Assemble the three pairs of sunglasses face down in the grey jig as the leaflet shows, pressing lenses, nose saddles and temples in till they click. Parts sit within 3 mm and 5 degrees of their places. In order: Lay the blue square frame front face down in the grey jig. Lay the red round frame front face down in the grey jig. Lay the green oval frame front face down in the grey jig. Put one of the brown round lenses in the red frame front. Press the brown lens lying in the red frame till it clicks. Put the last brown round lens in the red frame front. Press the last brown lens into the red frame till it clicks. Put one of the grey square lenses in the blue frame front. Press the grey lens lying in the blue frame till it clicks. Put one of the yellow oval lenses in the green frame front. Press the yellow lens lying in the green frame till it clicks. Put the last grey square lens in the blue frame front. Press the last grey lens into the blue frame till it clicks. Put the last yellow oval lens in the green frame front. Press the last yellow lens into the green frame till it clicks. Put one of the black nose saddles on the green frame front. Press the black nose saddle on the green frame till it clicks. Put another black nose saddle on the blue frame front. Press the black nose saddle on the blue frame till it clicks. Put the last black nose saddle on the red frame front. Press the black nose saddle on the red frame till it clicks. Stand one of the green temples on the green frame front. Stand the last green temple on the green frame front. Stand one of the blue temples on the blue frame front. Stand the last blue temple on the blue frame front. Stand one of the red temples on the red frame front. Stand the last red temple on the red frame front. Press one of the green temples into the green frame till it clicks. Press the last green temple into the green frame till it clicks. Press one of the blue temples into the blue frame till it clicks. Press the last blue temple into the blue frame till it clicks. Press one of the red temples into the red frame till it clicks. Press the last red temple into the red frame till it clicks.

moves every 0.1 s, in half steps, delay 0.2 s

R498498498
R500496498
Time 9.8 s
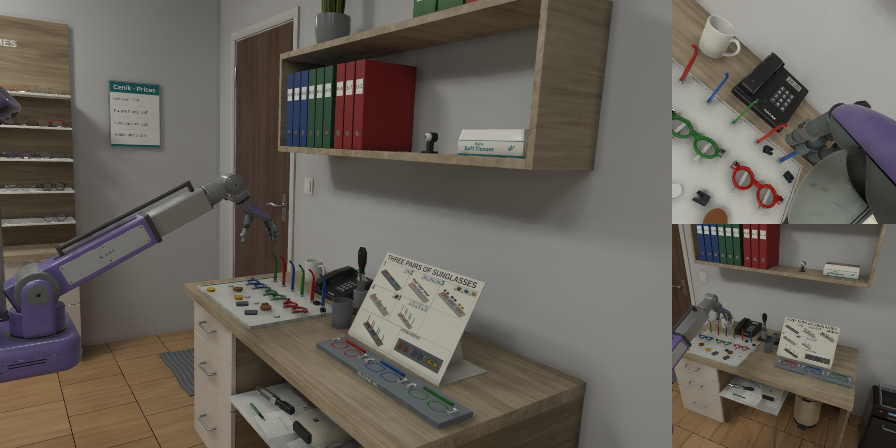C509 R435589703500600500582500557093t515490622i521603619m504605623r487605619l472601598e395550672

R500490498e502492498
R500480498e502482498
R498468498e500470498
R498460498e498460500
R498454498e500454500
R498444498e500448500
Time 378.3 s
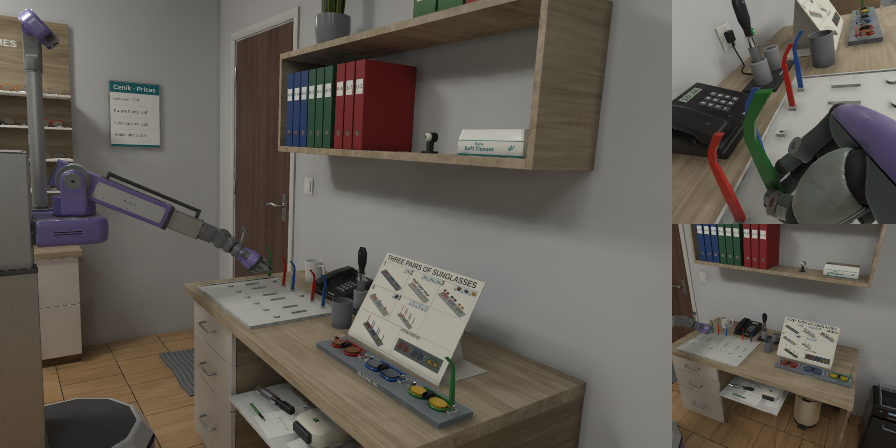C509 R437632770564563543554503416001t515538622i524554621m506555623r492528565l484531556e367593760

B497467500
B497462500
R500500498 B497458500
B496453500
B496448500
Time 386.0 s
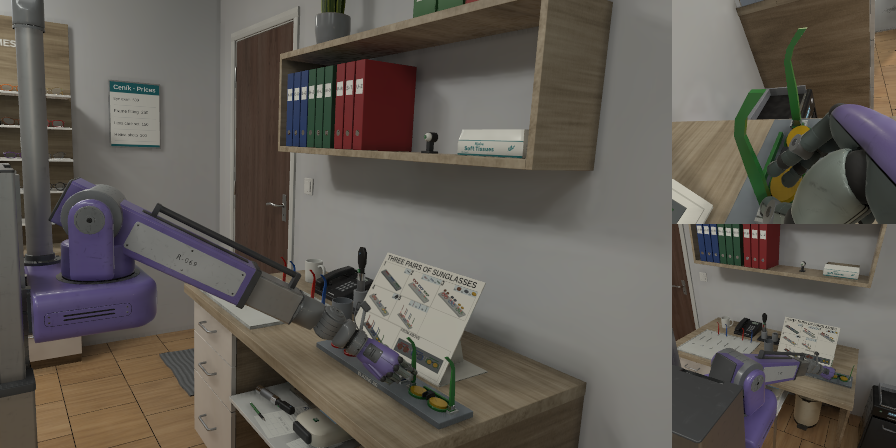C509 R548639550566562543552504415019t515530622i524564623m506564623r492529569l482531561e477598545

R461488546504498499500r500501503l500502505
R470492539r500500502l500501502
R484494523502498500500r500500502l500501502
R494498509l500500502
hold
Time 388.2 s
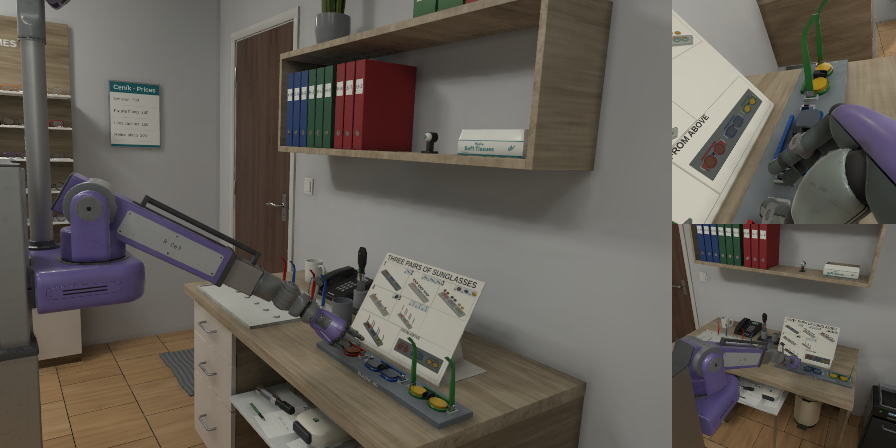C509 R516637604565560546554506416020t515530622i524565623m506565623r492531579l482532570e446596596

B508571499
B508569500
B507567500
B507562500
B507558500
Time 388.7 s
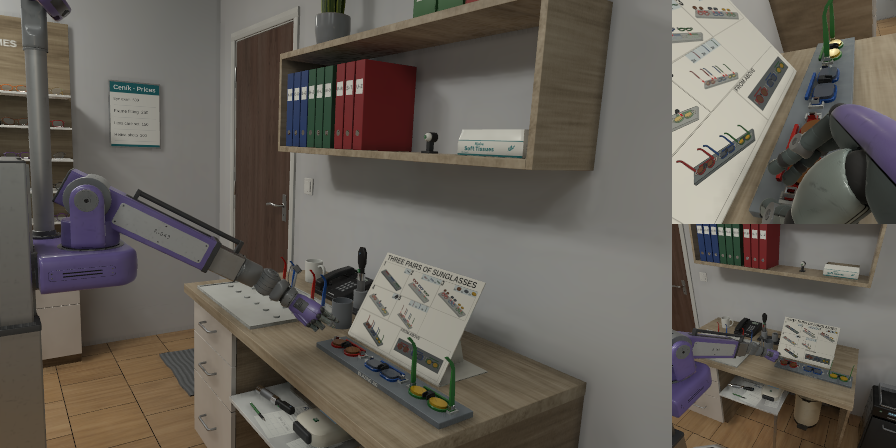C509 R498637637565560546554506416020t515530622i524565623m506565623r492531579l482532570e428596629

B506553500
B505547500
B504538500
B503530500
B502523500
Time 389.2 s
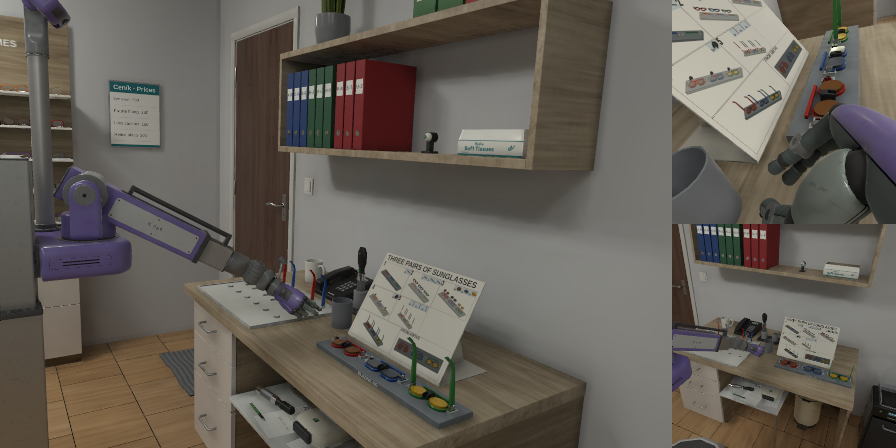C509 R486637661565560546553506416020t515530622i524565623m506565623r492531579l482532570e416596652

B502514500
hold
hold
hold
hold
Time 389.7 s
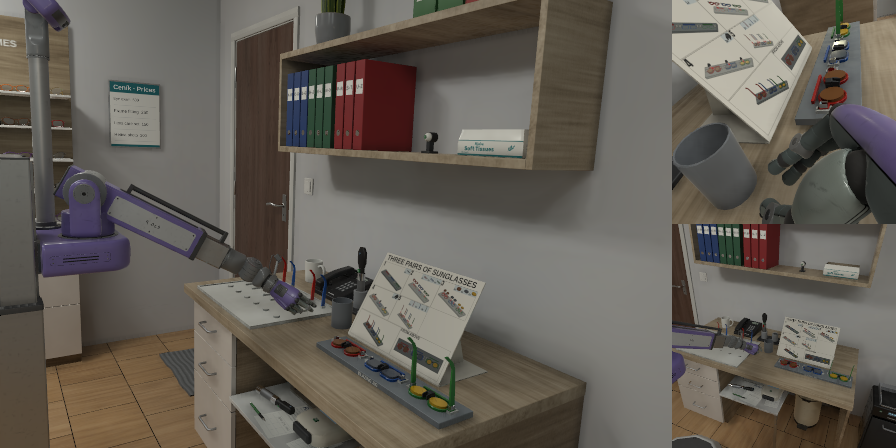C509 R483637667565560546553506416020t515530622i524565623m506565623r492531579l482532570e413596658

hold
hold
R499502518
R499504540502500500500
R498510569
R498512587504498501500
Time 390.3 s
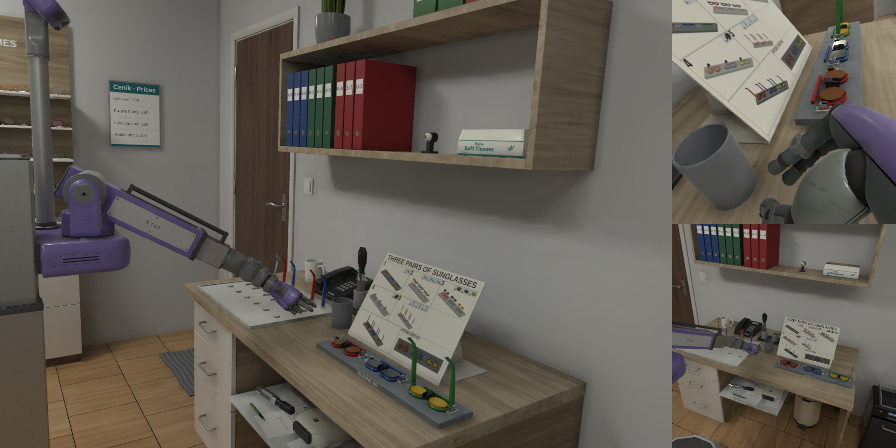C509 R483637669565560546553506416020t515530622i524565623m506565623r492531579l482532570e413596661

R498514601504498499500
R497514605504498499500
R497514603
R497512595504498501500
R498510577
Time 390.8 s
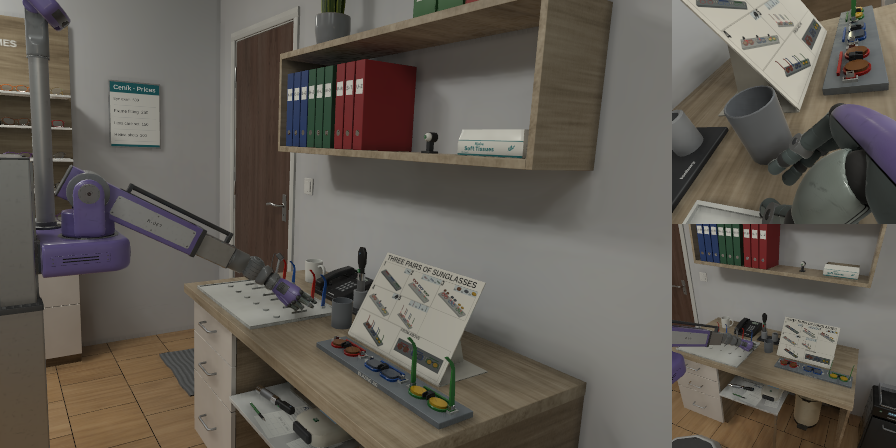C509 R483641691565559548554508416020t515530622i524565623m506565623r492531579l482532570e414600680

R498506553
R499502528502498500500
R499500508
hold
hold
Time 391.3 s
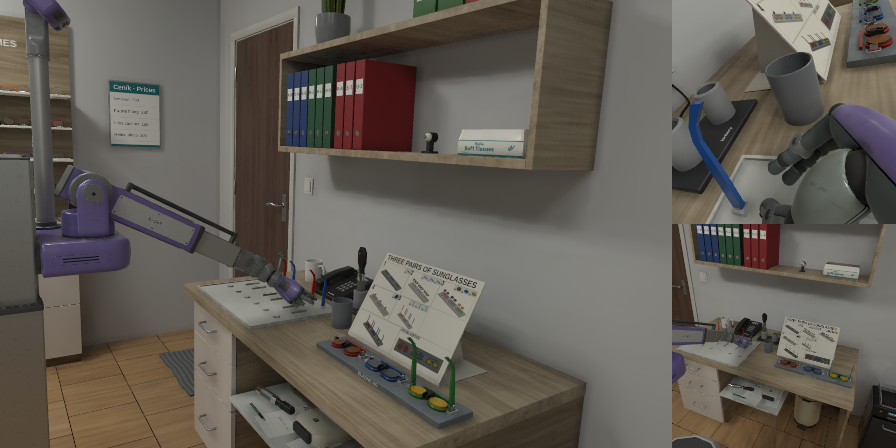C509 R482643706565558549555510417020t515530622i524565623m506565623r492531579l482532570e415602690

hold
R517502509500500502500
R533504520499500506500
R546506529501500506500
R546504527501500504500
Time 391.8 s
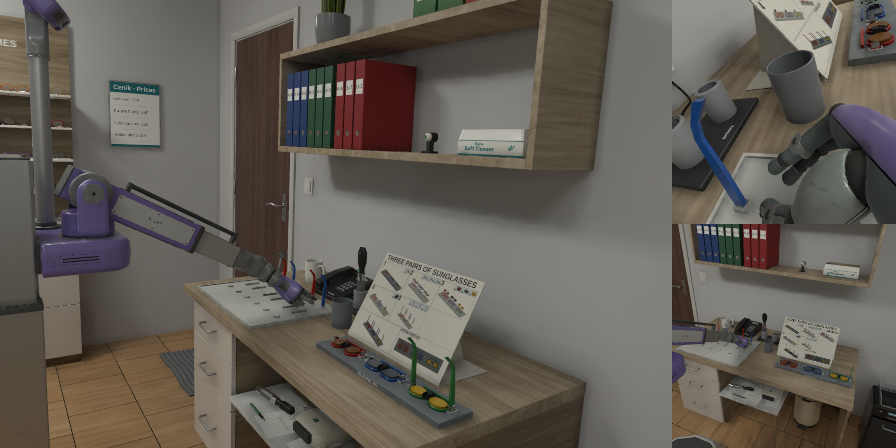C509 R484643707564559550555510417020t515530622i524565623m506565623r492531579l482532570e418602692

R538502523
R528498515500500502500
R513498508
hold
R500498498
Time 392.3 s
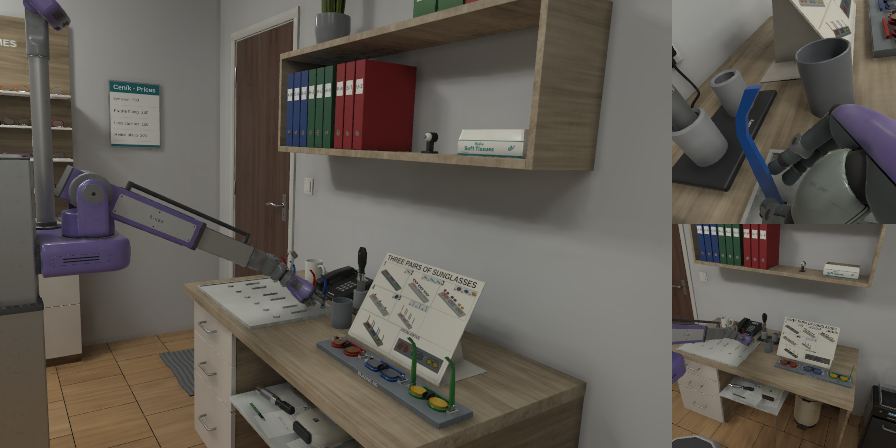C509 R493644713562561550554512417020t515530622i524565623m506565623r492531579l482532570e427602697

hold
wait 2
Rt500502500i500496499m500498500
Rt500505500i500493499m500495500
Rt500505500i500495499m500495500
Rt500505500m500495500
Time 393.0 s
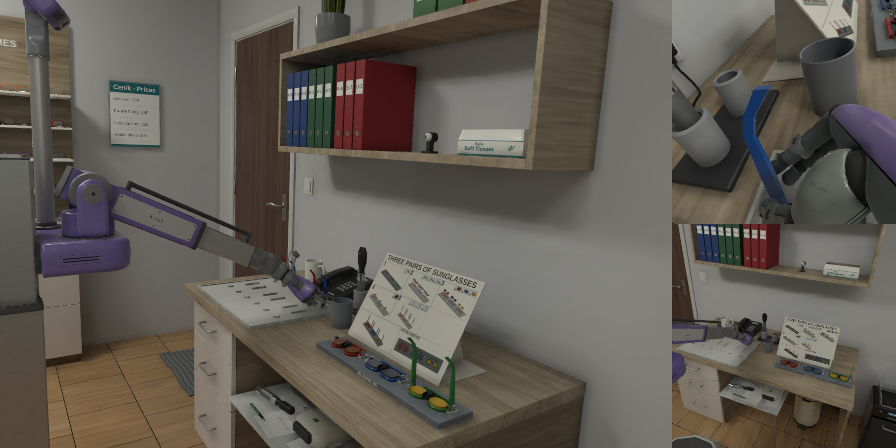C509 R493644713562561550554512417017t515531622i524562623m506564623r492531579l482532570e427603697

Rt500504500i500497499m500495500
Rt500504500i500495499m500495500
Rt500504500m500494500
Rt500501500i500502501m500495500
Rt500503499i499500500m500498499
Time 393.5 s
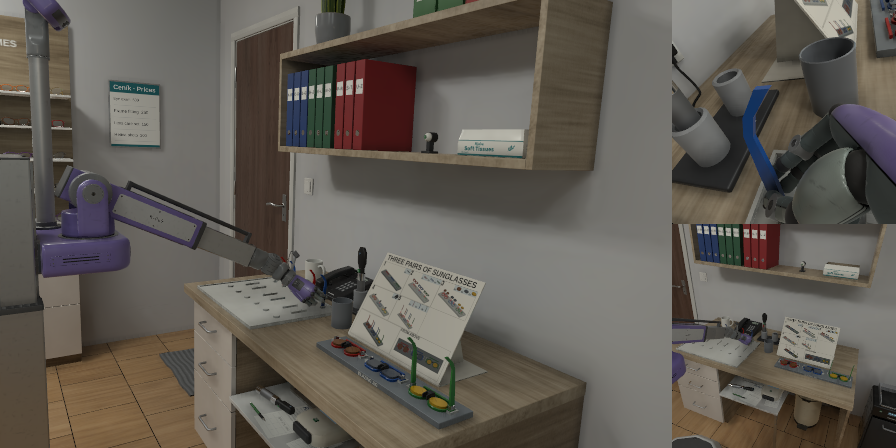C509 R493644713562561550554512417004t515537622i524556621m506556623r492531579l482532570e427603697

Rt501508496i499497499m499497497r500500497l501500499
Rt501513494i499494498m499495496r500499496l501499496
Rt501512495m499493496r500499496l502499496
Rt501511496r500499496l502499496
Rr500499496l501499496
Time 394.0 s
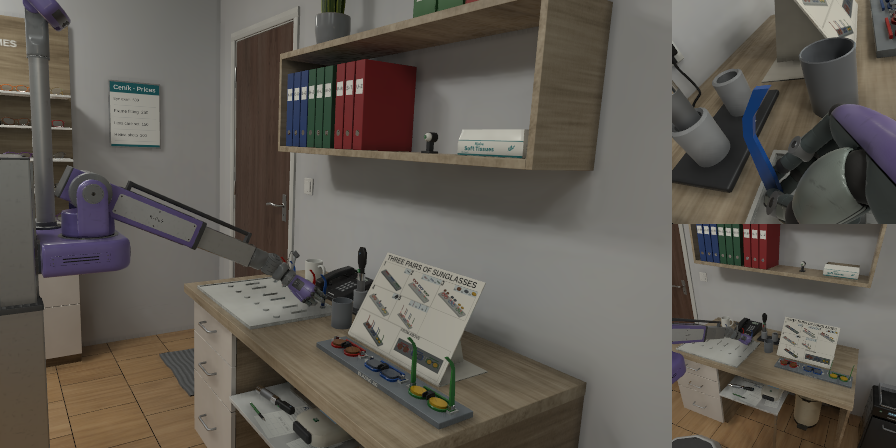C509 R493644713562561550554512417001t515539621i524555621m506555623r492531576l483531567e427603697

Rr500499496l501499496
Rr500499496l501499496
Rr500499496l501500497
Rr500499496
R498498500498500498500r500499496l500501499
R498496502493500495500
R495496503489500492500r500500496l500501499
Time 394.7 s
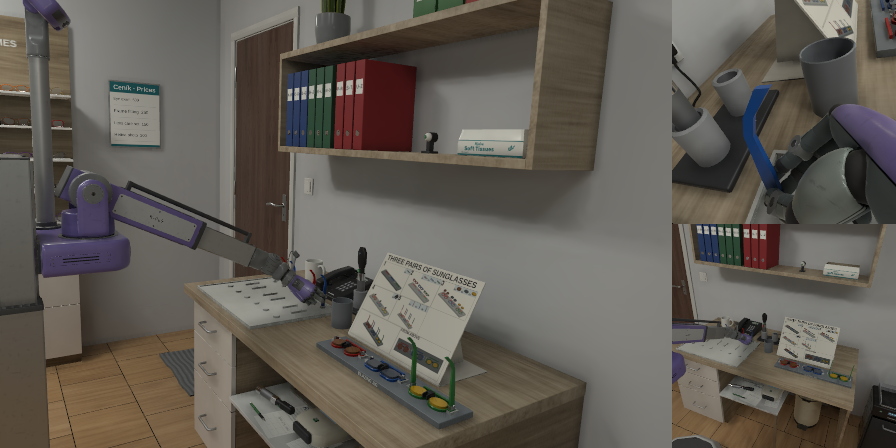C509 R493644713562561549554512417001t515539621i524555621m506555623r492528568l484530559e427603697

R495496505487500492500
R495492505489500494500
R497484504491500494500
R498478498r500500497l500500499
R499474494
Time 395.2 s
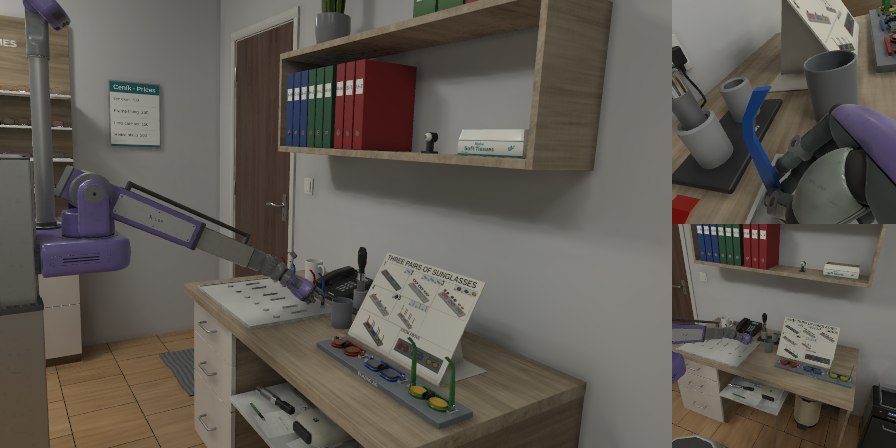C509 R493643714566561544555501416001t515539621i524555621m506555623r492528566l483531557e425604700

R498466469
R499456429
R497448396
R495446383
R497448382
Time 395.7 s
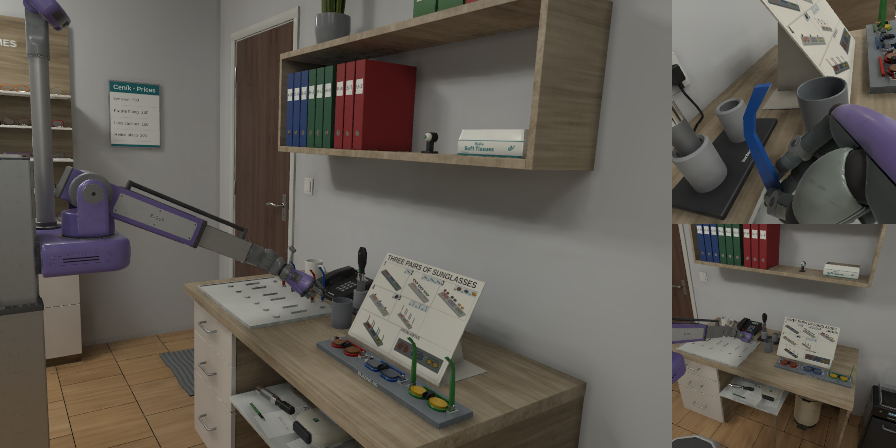C509 R493634703566561543555500416001t515539621i524555621m506555623r492528564l483531556e423596690

R502450380
R510456380
R518462379
R528470379
R538480381
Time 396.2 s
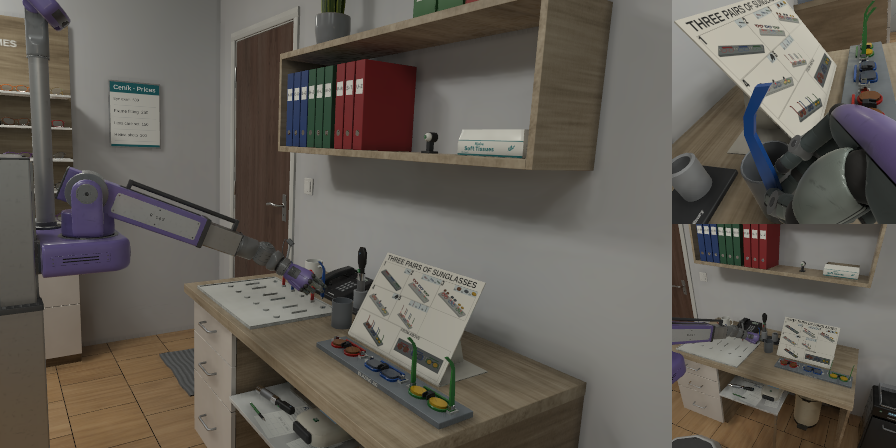C509 R494623674566561544555500416001t515539621i524555621m506555623r492528564l483531556e422586665

R548488383
R557494387
R563498388
R565502390
R563504390
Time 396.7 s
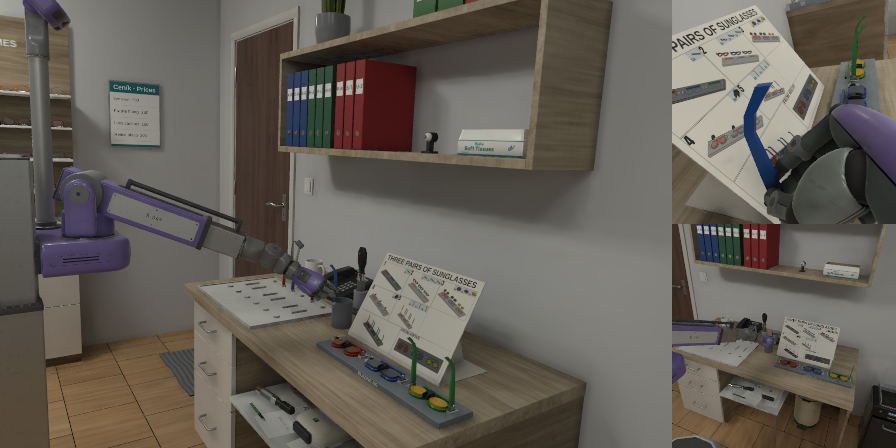C509 R506621646566561544555500417001t515539621i524555621m506555623r492528564l483531556e433584642

R559506389t501510496i499494498
R555508386
R552512383
R548516383
R544518382
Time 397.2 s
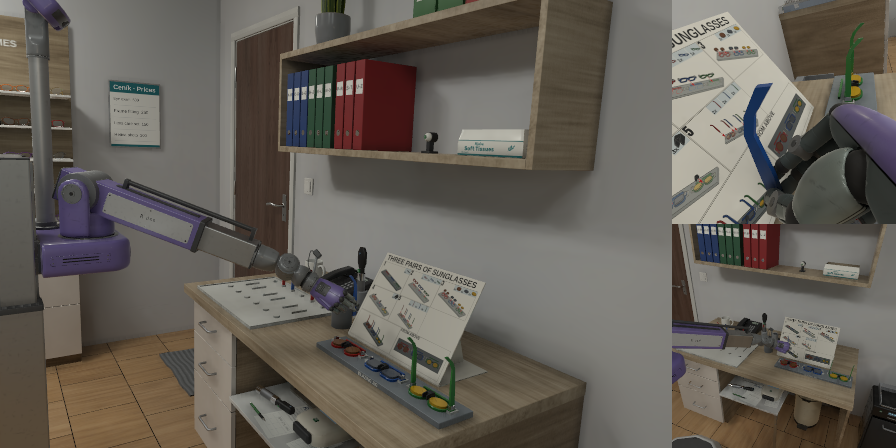C509 R520623619566561544555501416001t515539621i524555621m506555623r492528564l483531556e447587620

R538520381
R536522381498502498500
R532524380
R533526378
R532526380500502500500
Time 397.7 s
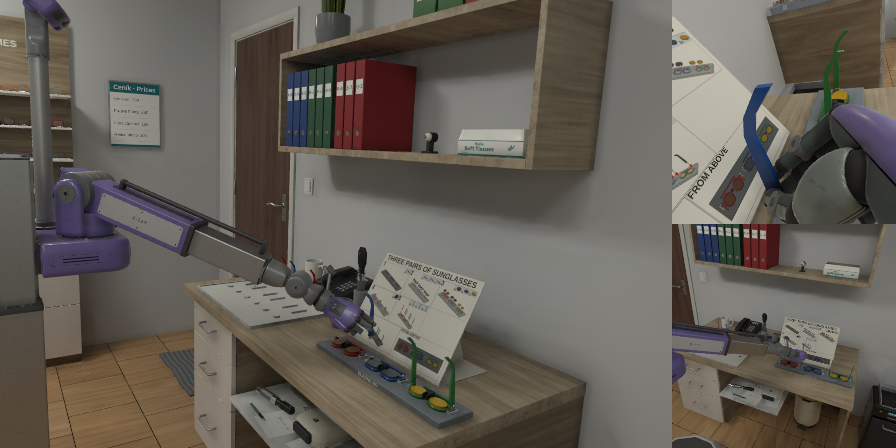C509 R531628590567561543554500416001t515539621i524555621m506555623r492528564l483531556e457592595

R532526380
R529524387
R527520399
R520516424
R511508453i498494498m500494497
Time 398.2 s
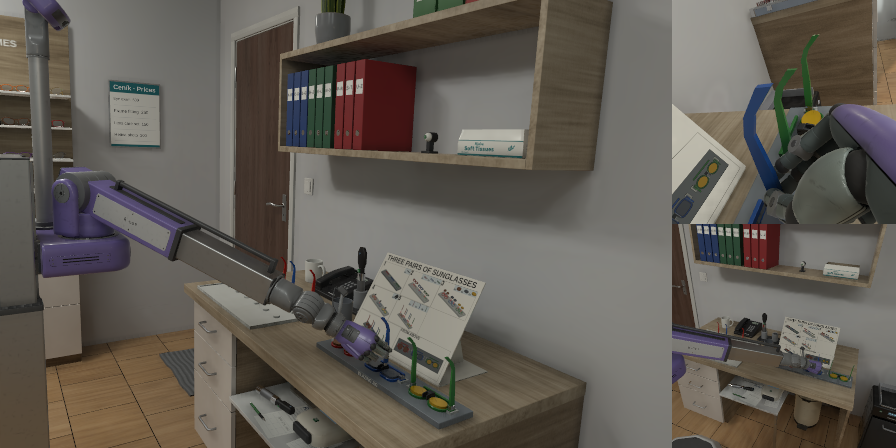C509 R539635562567561543554500416001t515539621i524555621m506555623r492528564l483531556e466599571

R504502480
hold
R498498500500502500500
R498498502
hold
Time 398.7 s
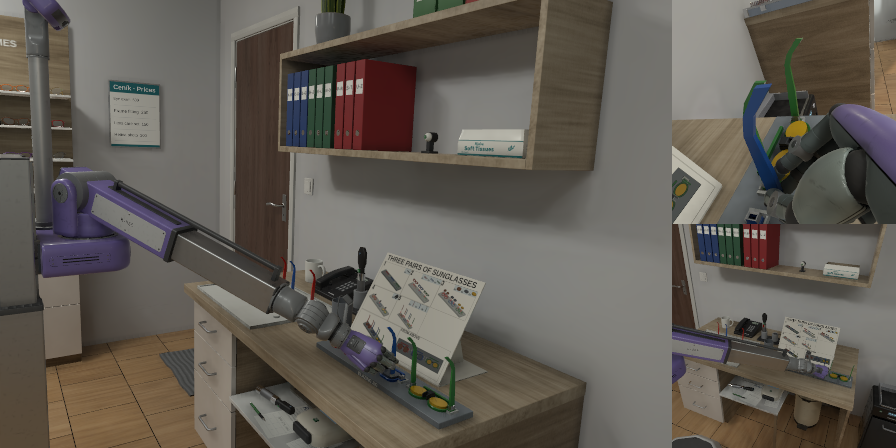C509 R540636556567561543554500416001t515539621i523555621m506555622r492528564l483531556e468600565

hold
hold
hold
R498498502
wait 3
R515498517498502500500
R529498530498504500500
R534500535
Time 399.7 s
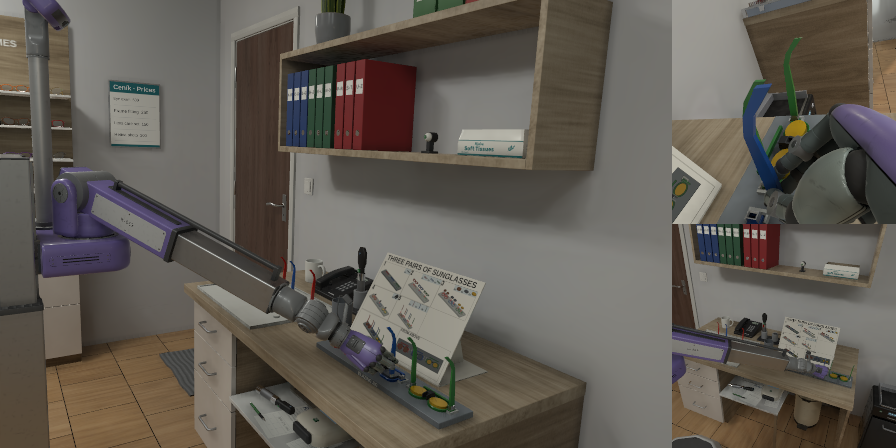C509 R540636556567561542553500415001t515539621i523555621m506555622r492528564l483531556e468600567

R528502527500504502500
R517504517
R508506510m499495498
R501510504
R498512502
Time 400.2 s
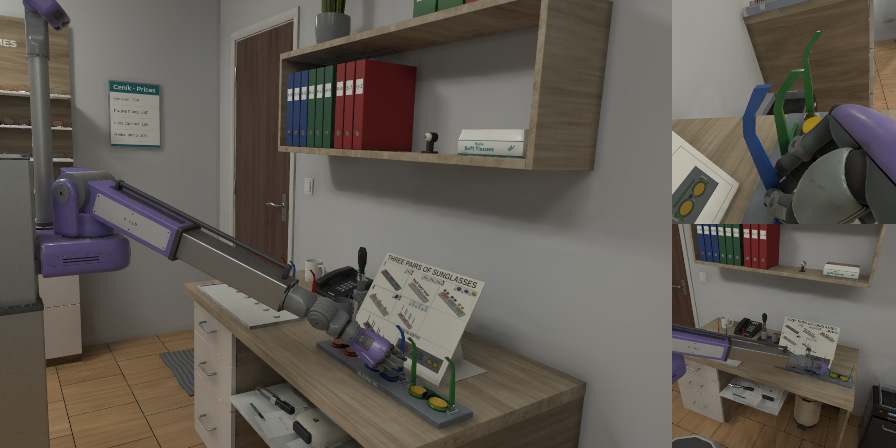C509 R547637562568562540551500414001t515539621i523555621m506555622r492528564l483531556e475601573

R498508500
hold
hold
hold
R498486502
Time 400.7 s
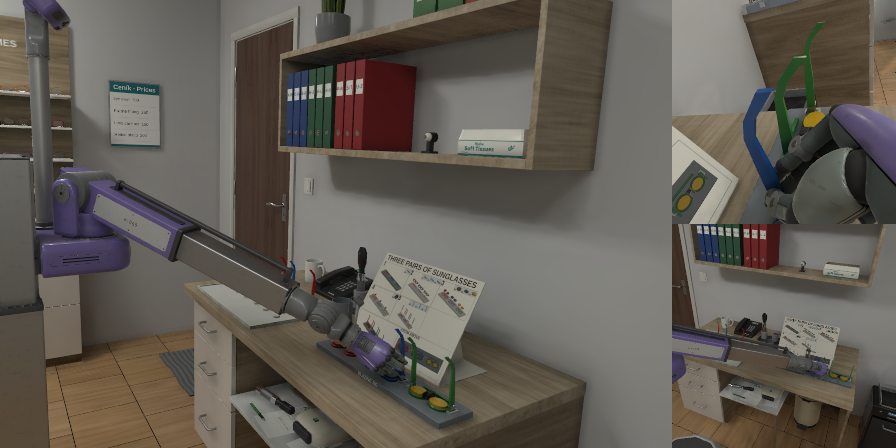C509 R547639562568562540551500414001t515539621i523554621m506555623r492528564l483531556e475603573

R498476502
R496476499
R493486495
R479492484504502503500
R464496473505502507500
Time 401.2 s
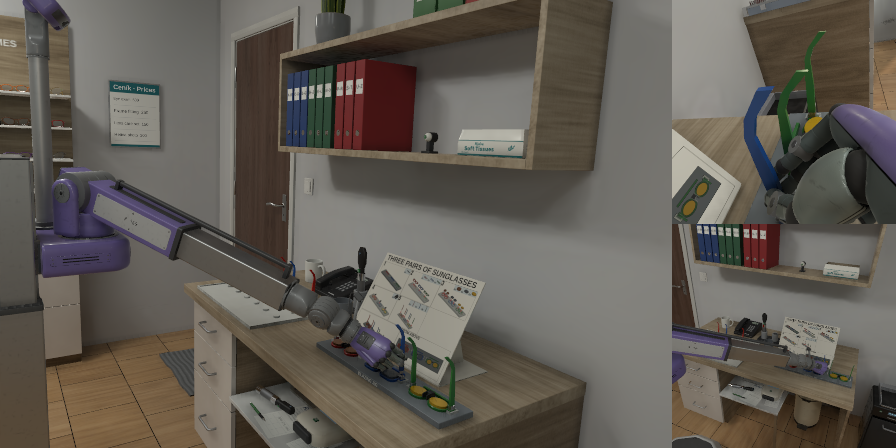C509 R546636562568562540551500414001t515539621i523554621m506555623r492528564l483531556e474600572

R462496473
R470496476503500505500
hold
R492498497
R498498500
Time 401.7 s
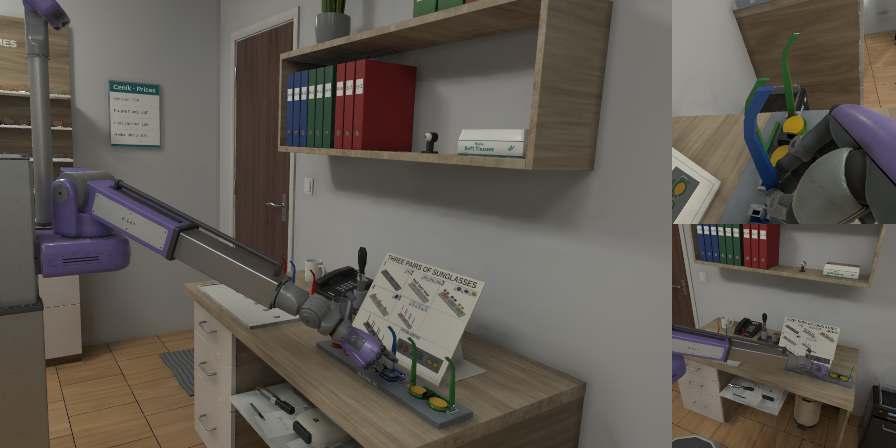C509 R540636557565563541550505413001t515539621i523554621m506555623r492528564l483531556e469597567

hold
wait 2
R516500513498502500500
R532502526
R539502532496502497500
R530502524
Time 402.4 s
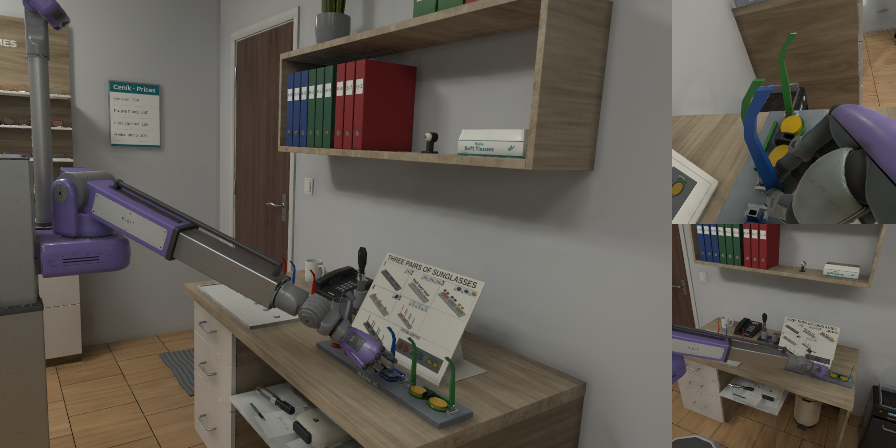C509 R541636558566564540549504413001t515539621i523554621m506555623r492528564l483531556e471598570

R518504515
R507506507
R501510504
R500512502
Rm500493497
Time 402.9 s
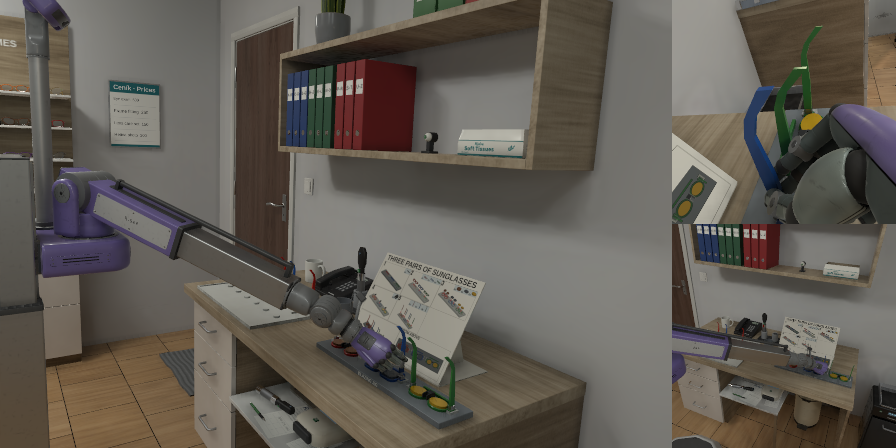C509 R547638562567564539549503413001t515539621i523554621m506555623r492528564l483531556e476600573

R498504500
hold
hold
hold
Rt500505498i499497499m500497498
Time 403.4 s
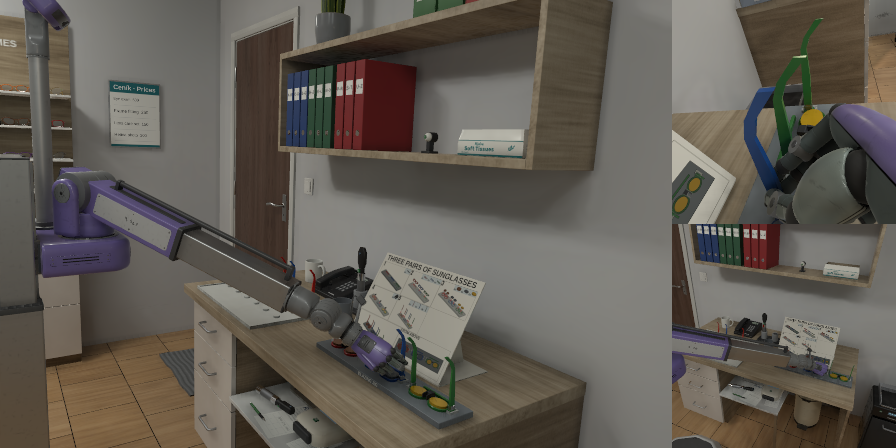C509 R547640562567563539549503413001t515539621i523554621m506555623r492528564l483531556e476601573

Rt500501500i500501500m499500500r500500501
R498500502t500499500m500501500r500500501
Rr500500499
Rt500499500i500501501m500501500r500500499
R496498497t500499500m500501500
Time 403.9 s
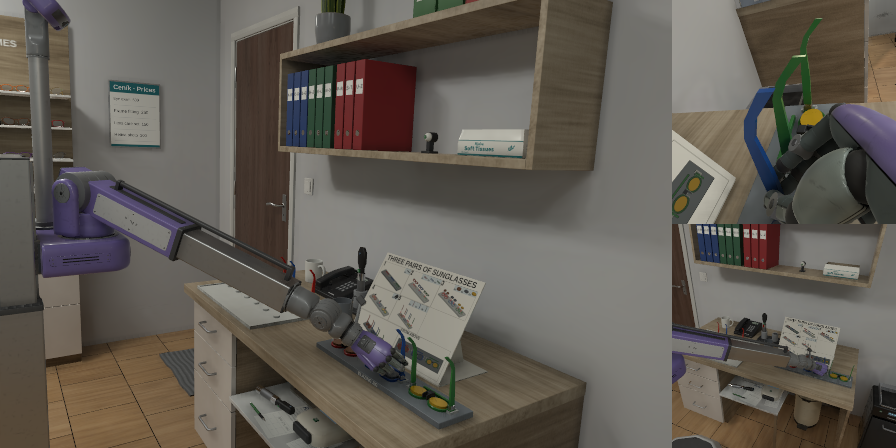C509 R547640562567563539549503413004t515537622i523556621m506556623r492528565l483531556e476602573

R480496488t500495500i500504501m500506500r500500501
R461492479t500493500i500507501m500508500r499501506l499500505
R456492484t500495500i500507501
R463492501r499503507l500501509
R462492542r500502508l500501507
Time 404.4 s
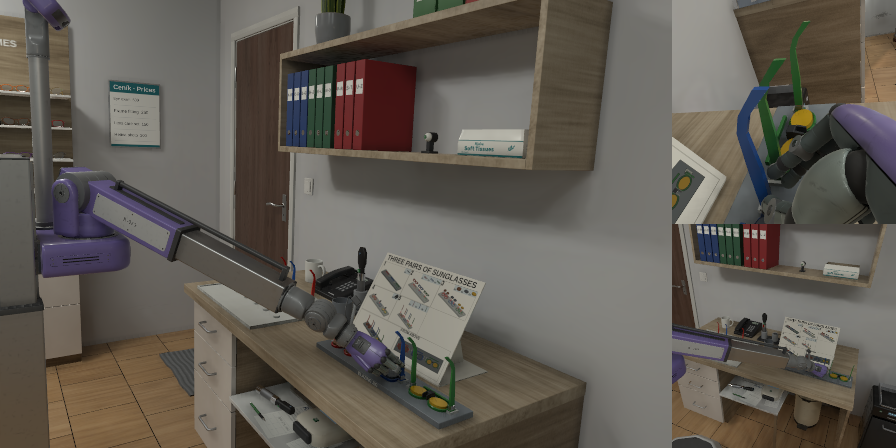C509 R542639559567563539549503413017t514531622i523563623m506564623r492529569l482531560e470601571

R455490581500498500500r500501503
R448488604i500501500r500501503
R449488611r500500502l500501504
R452488607l500501502
R455490603502498500500l500501503
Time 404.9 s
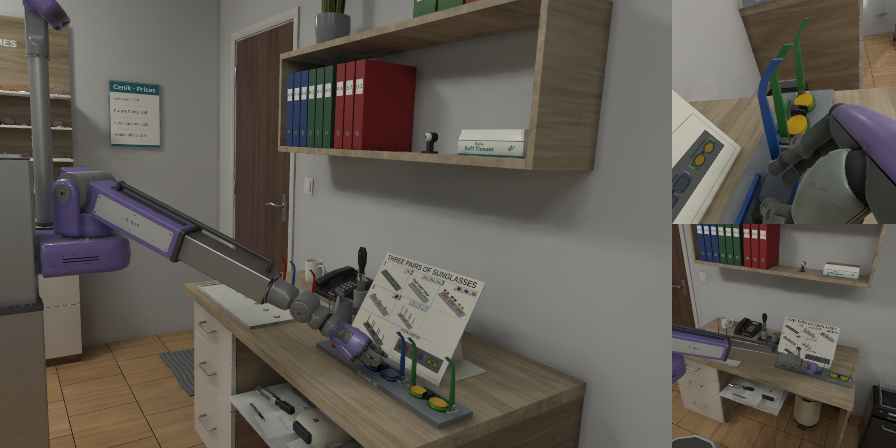C509 R531637577566563539549502413020t514530622i523565623m506565623r492531577l482532568e459599586

R464492583
R475494558
R486496532
hold
hold
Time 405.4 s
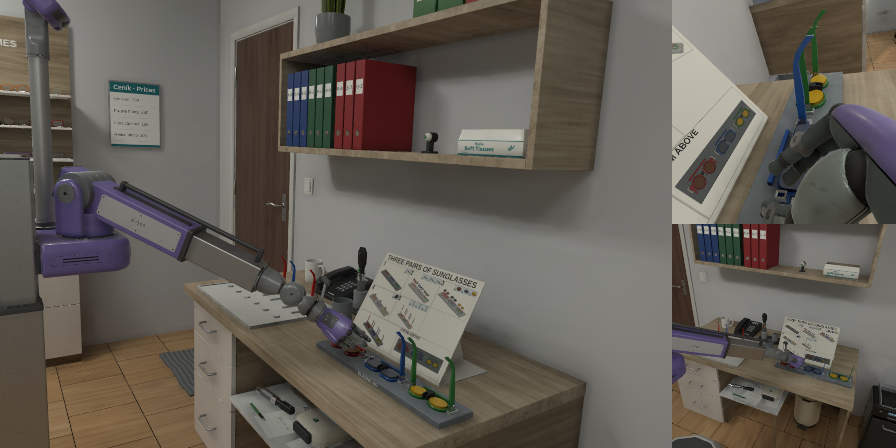C509 R523636594566563540550503413020t514530622i523565623m506565623r492531578l482533570e451597601

hold
B500501500
B501509500
B503522500
B505537500
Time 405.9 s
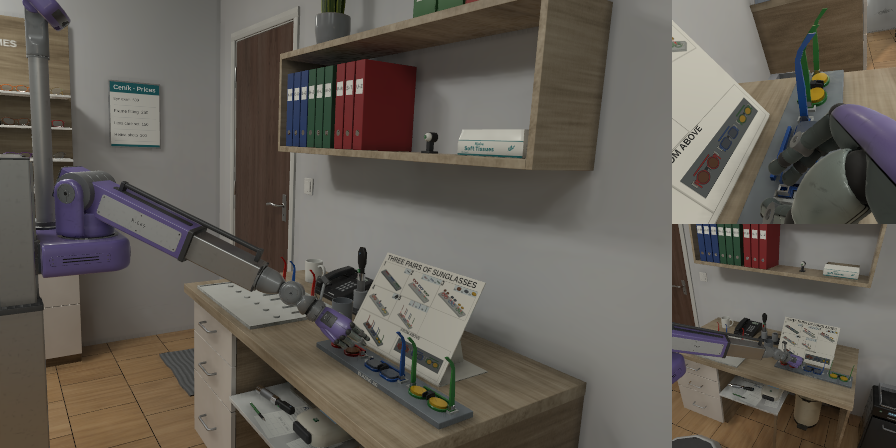C509 R523636595566563541550503414020t514530622i523565623m506565623r492531578l482533570e450597602

B507548500
B508555500
B508556500
B508551500
B506541500
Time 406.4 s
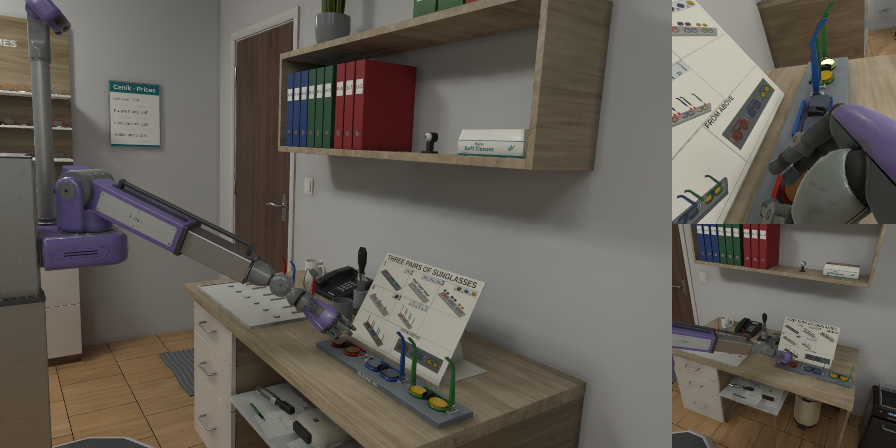C509 R511636619566563541550503414020t514530622i523565623m506565623r492531578l482533570e439596625

B504528500
hold
hold
hold
hold
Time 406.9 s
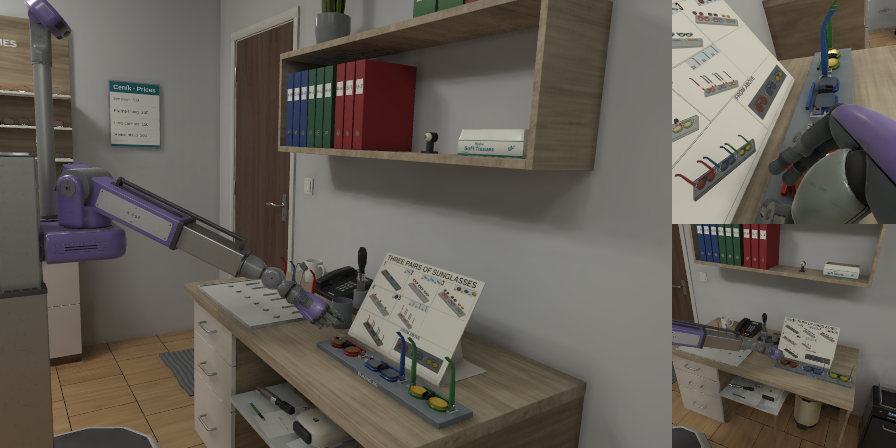C509 R506636630566563540550503413020t514530622i523565623m506565623r492531578l482533570e434597636

hold
R490500523
R478502545
R464502575
R456502594502498500500
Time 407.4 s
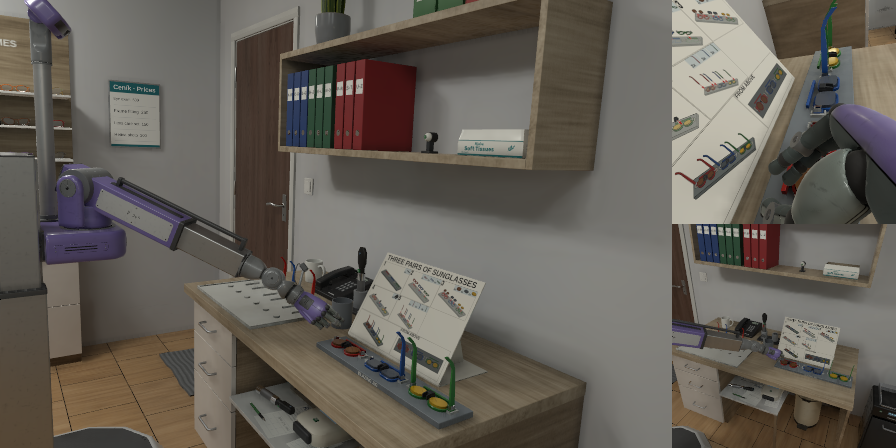C509 R505636634566563541550503414020t514530622i523565623m506565623r492531578l482533570e433597640

R452504609
R449506611
R449506611
R449504611502498500500
R450504609
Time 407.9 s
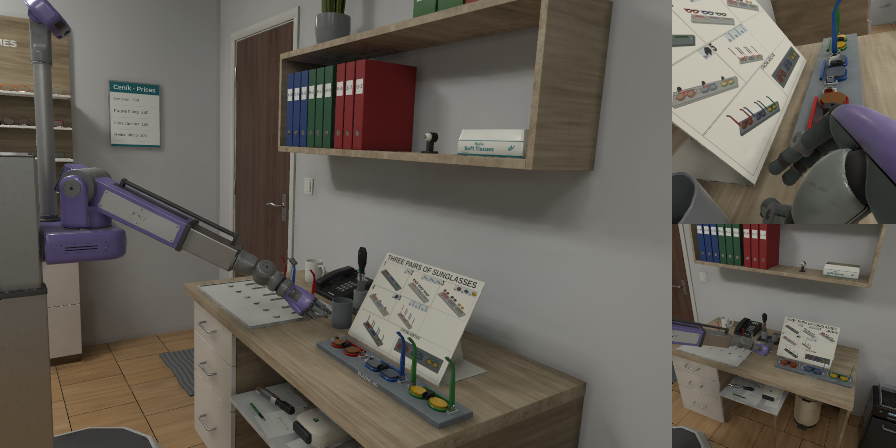C509 R493637658566563541551504414020t514530622i523565623m506565623r492531578l482533570e421597660

R450506609
R450506609502498500500
R449506611
R450504609502496500500
R450506609
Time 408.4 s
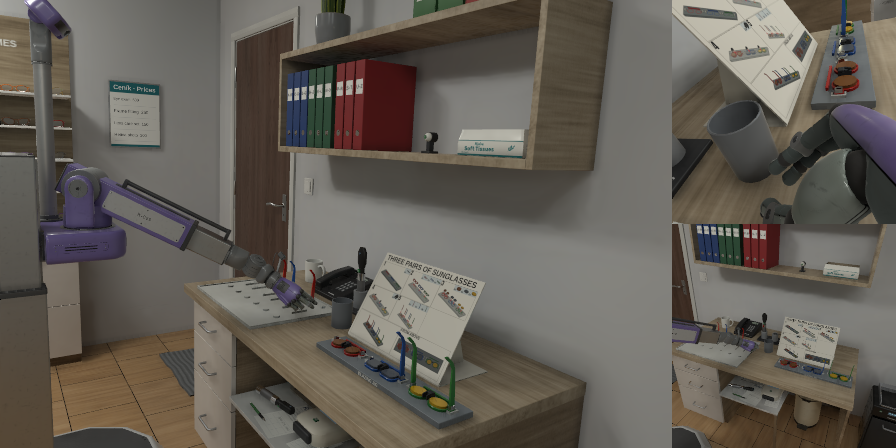C509 R481638685565563542551504414020t514530622i523565623m506565623r492531578l482533570e410597682

R450506609
R452506607502498500500
R452504609
R450504609
R450504609502498500500
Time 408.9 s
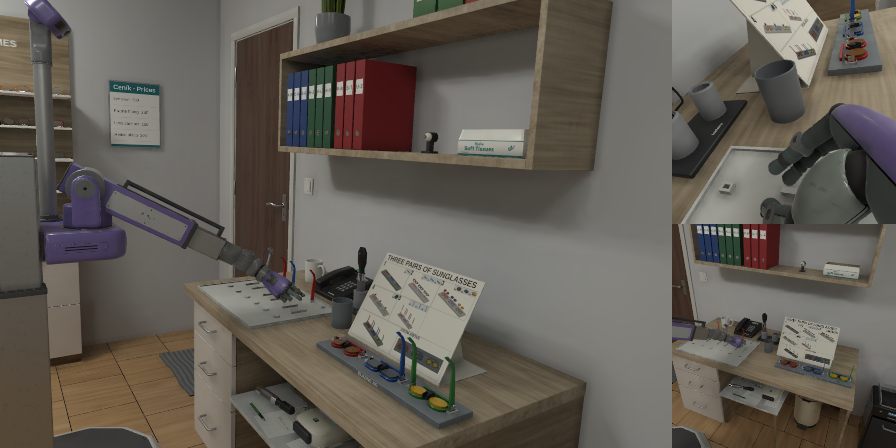C509 R469640712565562544552505415020t514530622i523565623m506565623r492531578l482533570e400599703

R450506609502496500500
R452506607
R452504609
R452504607502498500500
R453504601
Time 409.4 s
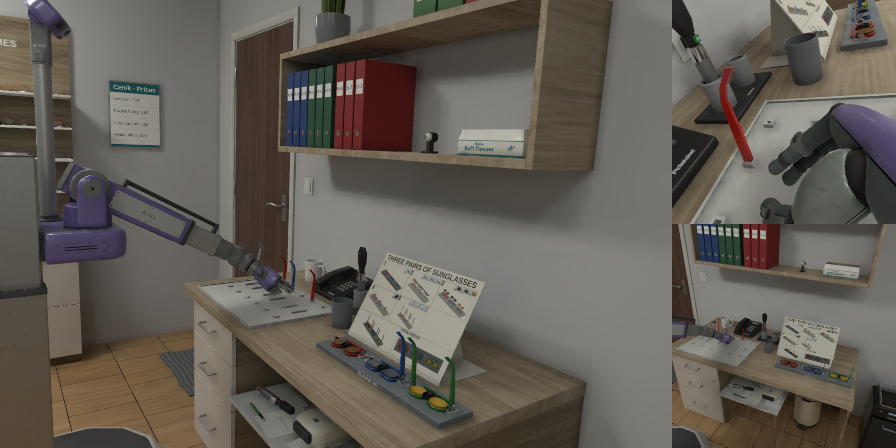C509 R457641738565562545553505416020t514530622i523565623m506565623r492531578l482533570e390600724

R461504580
R473502558502498500500
R486500532
hold
hold
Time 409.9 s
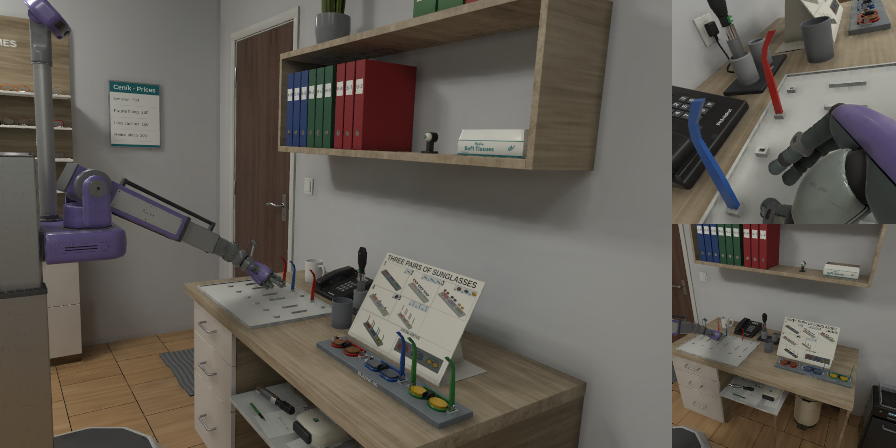C509 R449642757564561546554506416020t514530622i523565623m506565623r492531578l482533570e384601740

hold
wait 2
R501498496
R501500494
hold
hold
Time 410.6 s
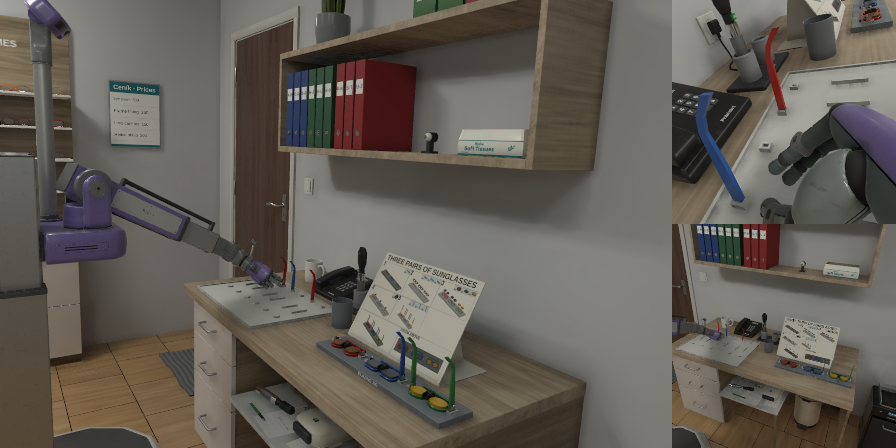C509 R449642757564561546554507416020t514530622i523565623m506565623r492531578l482533570e384601739

hold
R519502508504500503500
R538504517507500505500
R552506526507500505500
R550504525506498503500
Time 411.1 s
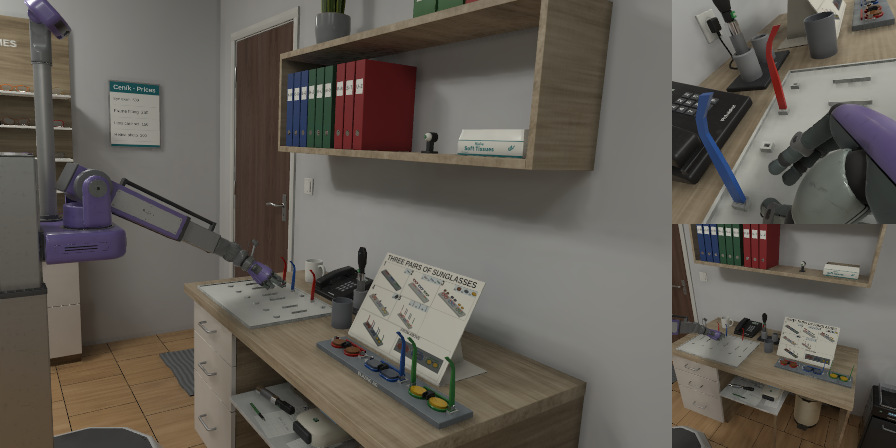C509 R452643758563561548554509416020t514530622i523565623m506565623r492531578l482533570e388602740

R543500522
R530498516502500500500
R515498509
hold
hold
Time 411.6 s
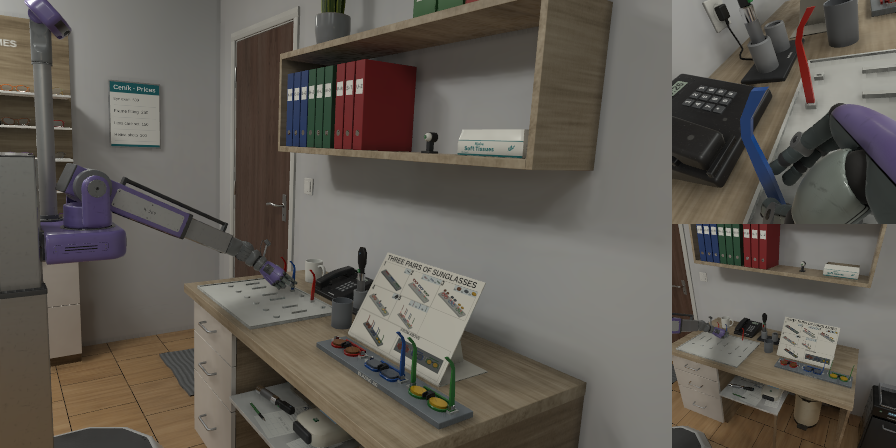C509 R461644763562561550554512417020t514530622i523565623m506565623r492531578l482533570e396602745

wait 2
Rt501501500i500498500m500498500
R500498498t501505500i500494499m500494500
hold
Rt500504500i500496499m500494499
Rt500504500m500494500
